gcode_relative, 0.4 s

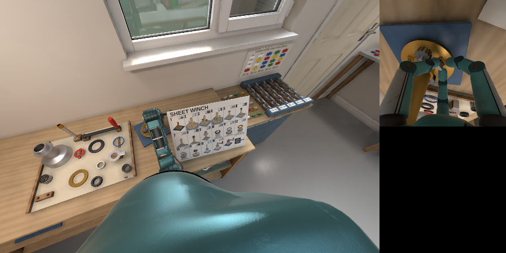R 568 27 53, 10 15 -98, -95 31 -5, 14, tips 0 -15 152, 14 8 151, -12 7 151. Base. Camera 97 -24 704, 53 -19 -83, -33 -94 0

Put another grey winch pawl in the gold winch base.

G91 G1 X0.4 Y1.4 Z-1.5 A0.0 B0.0 C0.0 S0.0
